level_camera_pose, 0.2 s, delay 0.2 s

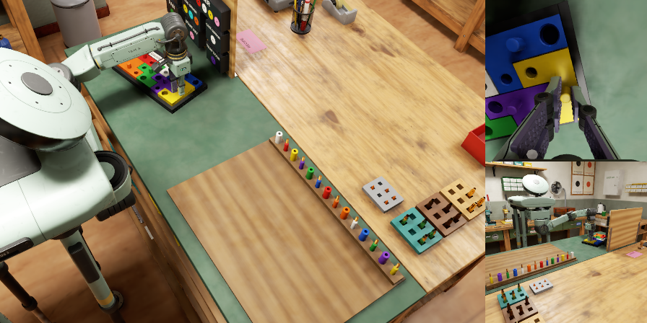R -161 1128 1124, 0 100 0, 54 0 -84, 12. Base. Camera 2079, 3 81 59, 100 -4 0
R460782531500600500554500416012 B500500500

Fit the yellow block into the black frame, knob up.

R460782531500600500554500416027
